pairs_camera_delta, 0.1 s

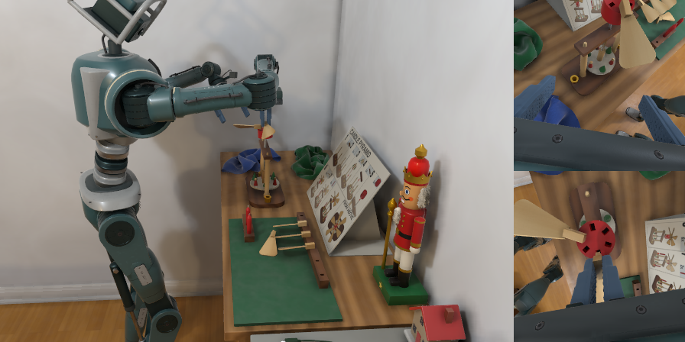R 31 -169 1608, 2 86 51, 99 -7 7, 10. L -83 -208 1762, 45 88 -16, -73 26 -63, 110. Base. Camera 773, 1 -92 -40

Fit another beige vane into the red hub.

R: position x=+0 y=+5 z=+2 rotation rx=+0.1 ry=+0.0 rz=+0.1 grip=-10 | L: position x=+0 y=+0 z=+0 | base forward=+0 left=+0 turn_left=+0.0
